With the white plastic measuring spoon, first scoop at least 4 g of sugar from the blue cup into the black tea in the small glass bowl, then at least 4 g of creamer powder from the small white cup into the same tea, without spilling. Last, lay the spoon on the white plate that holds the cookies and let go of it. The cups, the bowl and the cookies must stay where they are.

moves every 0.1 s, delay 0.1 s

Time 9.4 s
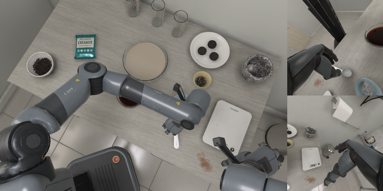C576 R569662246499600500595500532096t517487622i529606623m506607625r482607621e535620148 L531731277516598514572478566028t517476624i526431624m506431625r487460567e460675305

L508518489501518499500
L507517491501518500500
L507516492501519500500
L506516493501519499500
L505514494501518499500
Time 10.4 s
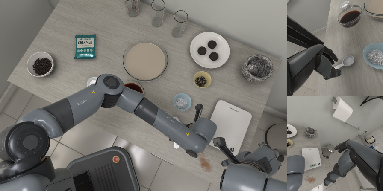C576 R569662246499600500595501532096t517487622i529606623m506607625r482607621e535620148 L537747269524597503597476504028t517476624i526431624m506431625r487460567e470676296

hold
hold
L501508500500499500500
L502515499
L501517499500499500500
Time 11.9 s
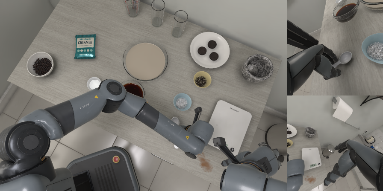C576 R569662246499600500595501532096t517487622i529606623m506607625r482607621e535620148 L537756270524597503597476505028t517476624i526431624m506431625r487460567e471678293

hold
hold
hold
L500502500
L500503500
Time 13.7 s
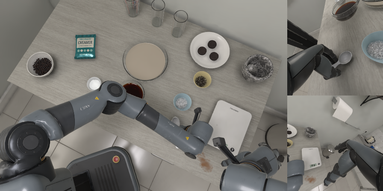C576 R569662246499600500595501532096t517487622i529606623m506607625r482607621e535620148 L537758269524597503597476504028t517476624i526431624m506431625r487460567e471679292

Li500504500m500505500
L500501500t500494500i499506500m500505500
Lt500495500i499506500m500505500
Lt500495500i500505500m500505500
Lt500495500i499506500m500505500
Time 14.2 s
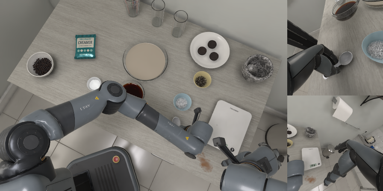C576 R570662246499600500595501532096t517487622i529606623m506607625r482607621e535620148 L537759269524597503597476504011t517466624i525438625m506439625r487460567e471679292

Lt500498500i499506500m500505500
Lt500498499i500502499m500501499
Lt500493498i500501499m500501499r500500499
Lt500491497i500501499m500501499r500500497
L500501500
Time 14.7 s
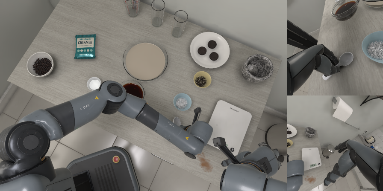C576 R570662246499600500595501532096t517487622i529606623m506607625r482607621e535620148 L537759269524597503597476504006t517464624i525442625m506442624r487460566e471679292

Lt501494498m500502499r500500497
L500502500i500503499m500503499r500500497
L500503500r500500497
Lr500500497
hold
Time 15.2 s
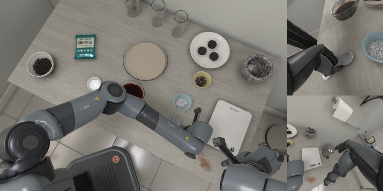C576 R569661246499600500595500532096t517487622i529606623m506607625r482607621e535620148 L537759269524597503597475504005t517463623i525442625m506442624r487460561e471679292

hold
Lr500499499
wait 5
L500499500t501491497i500504498m500504498
L500497500t502486496i499507498m500507497
L500495500t502485495r500499498
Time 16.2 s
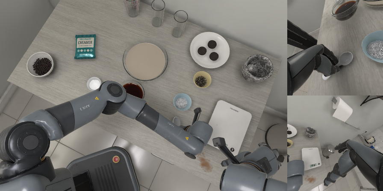C576 R569662246499600500595501532096t517487622i529606623m506607625r482607621e535620148 L537758269524597503597476504000t517460623i524443624m506444624r487459559e471679292

L500492500i499506498
L500490500i499507498m500505498r500499498
L499490500
L499493500
Lm500506497
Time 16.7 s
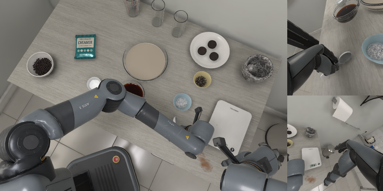C576 R569662246499600500595501532096t517487622i529606623m506607625r482607621e535620148 L537754269524597503597476504000t517459623i524444624m506445623r486457557e471678294

hold
hold
L500490500
L500480500500500499500
L501472501497497494500
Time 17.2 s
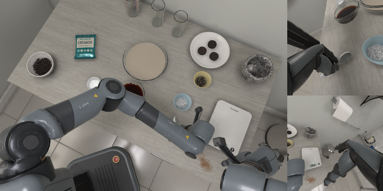C576 R570662246499600500595501532096t517487622i529606623m506607625r482607621e535620148 L537751269524597503597475504000t517459623i524444624m506445623r486457557e470677296

L501469503493495489500
L501470504492493486500
L502474504492492486500
L503478505493491486500
L504481505493490487500
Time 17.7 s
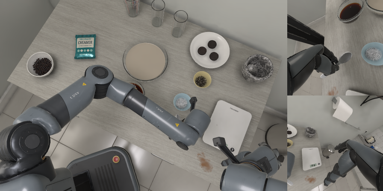C576 R569662246499600500595501532096t517487622i529606623m506607625r482607621e535620148 L539735271546589496588456520000t517459623i524444624m506445623r486457557e457675307

L505483505494490487500
L505485505495489487500
L504488506495488488500
L505489507495488488500
L505490507495488488500
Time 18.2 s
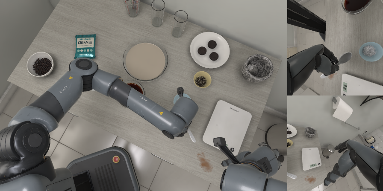C576 R569662246499600500595501532096t517487622i529606623m506607625r482607621e535620148 L542726274566575500568440542000t517459623i524444624m506445623r486457557e445676312

L505492507496487489500
L505494507496486489500
L506494507496486489500
L505495508497486489500
L505496508497486489500
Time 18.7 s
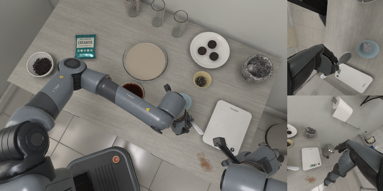C576 R569662246499600500595501532096t517487622i529606623m506607625r482607621e535620148 L546722279579560514541432561000t517459623i524444624m506445623r486457557e436679312

L505497508497486490500
L505498509497486490500
L505499509497485490500
L505499509497485490500
L504500510497485491500
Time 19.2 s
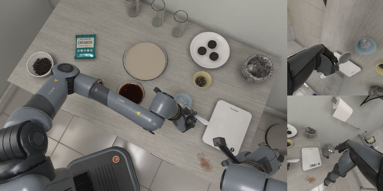C576 R569662246499600500595501532096t517487622i529606623m506607625r482607621e535620148 L549720284582546533509432572000t517459623i524444624m506445623r486457557e429685308

L504501510496485491500t501489496i499507497m500506497
L504502510496485491500
L504503510496485491500
L504503511496485491500
L503504511496485491500
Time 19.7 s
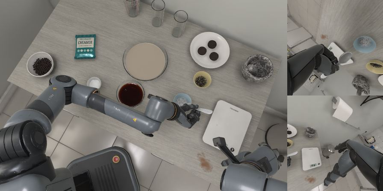C576 R569662246499600500595501532096t517487622i529606623m506607625r482607621e535620148 L551721291577536553477439575000t517459623i524444624m506445623r486457557e425694299

L502505511495485492500
L502505511495485492500
L501506511494485491500
L500508511493485491500
L500508511493486492500
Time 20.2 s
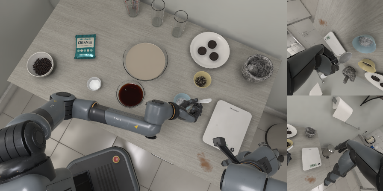C576 R570662246499600500595501532096t517487622i529606623m506607625r482607621e535620148 L552724298564532570447453570000t517459623i524444624m506445623r486457557e423704284

L500508511493487492500
L498510511492487491500
L497510511490487491500e500512467
L496511510489488492500
L496511509490490492500e500505479
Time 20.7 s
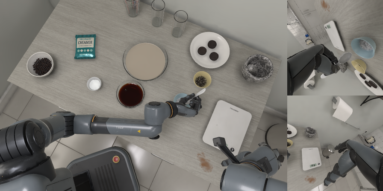C576 R569662246499600500595501532096t517487622i529606623m506607625r482607621e535621149 L551729304550536579424474560000t517459623i524444624m506445623r486457557e423710268

L498507505494494495500e499502490
L499502502
hold
L500500500
L500503499
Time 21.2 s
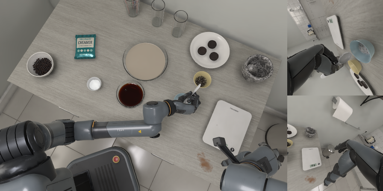C576 R569662246499600500595501532096t517487622i529606623m506607625r482607621e535621148 L549732306547539579419483556000t517459623i524444624m506445623r486457557e423710266

L500516498499501499500e498499504
L499529497497501498500e496499503
L498529499496501495500e495500496
L496521501496501492500e495501492
L494512502e494501495
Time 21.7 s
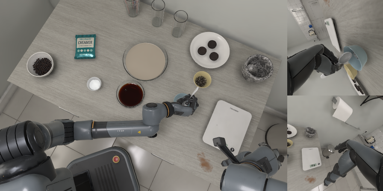C576 R570662246499600500595501532096t517487622i529606623m506607625r482607621e535620148 L549742306550540577419490558000t517459623i524444624m506445623r486457557e421710265

L493506503t501490497m500507497e494500499
L492502504e493499503
L490501505500500502500e491499506
L491500504501500503500e492498509
L493499504502500504500e494498510
